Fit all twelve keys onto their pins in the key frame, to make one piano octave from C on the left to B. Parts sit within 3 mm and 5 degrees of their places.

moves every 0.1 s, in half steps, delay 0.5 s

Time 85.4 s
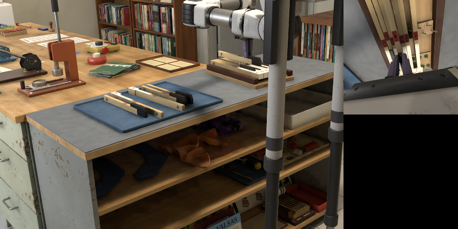C520 R570617750500600500586500551010e512558681

hold
hold
hold
R500504497504500502500
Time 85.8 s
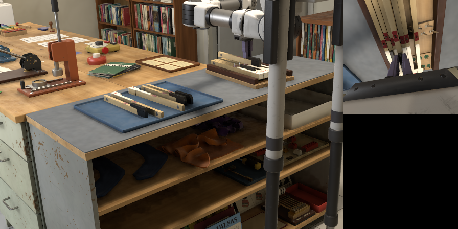C520 R570618750500600500586500551010e512558681

R500512497507500505500
R502520499505500503500
R500522500
R500524500499500498500
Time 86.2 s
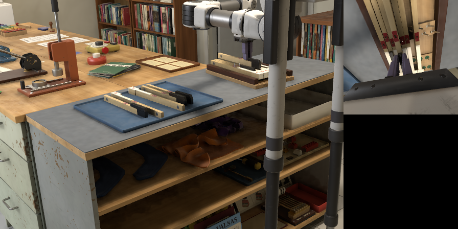C520 R570620750500600500586500551010e512559681

R498522501
R500516503496500498500
R500510500496500498510
R500504500496500498505
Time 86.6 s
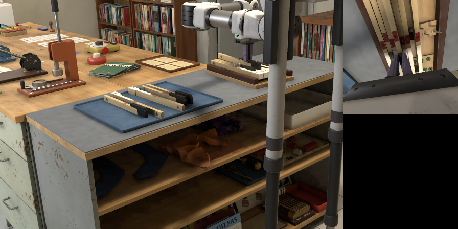C520 R570623750499600503586500551010e512560681

hold
R500500500500500500500
hold
hold
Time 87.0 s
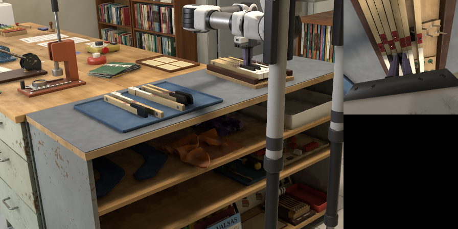C520 R570627750500600500586500551010e512562681

hold
hold
R500488500
R496478498500500500509
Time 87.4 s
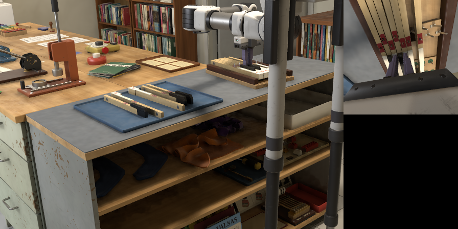C520 R570627750500600500586500551015e512562681

R477468489
R451468474
R419476459
R398488448500498500500
R386496440500496500500
R384500437500494500500
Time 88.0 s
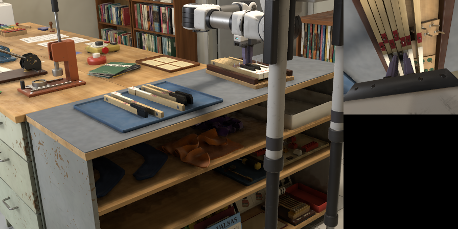C520 R569623749500600500586500551023e511560680

R382500439500494500500e444504400
R383500440497494500500e454508405
R383500440497494500500
R382500439498494501500
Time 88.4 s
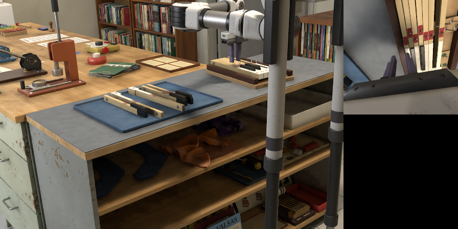C520 R550620739500600501586500552024e499558665

R381502437498494501500
R382500439498494501500
R382500439498492501500
R382500439501492502500
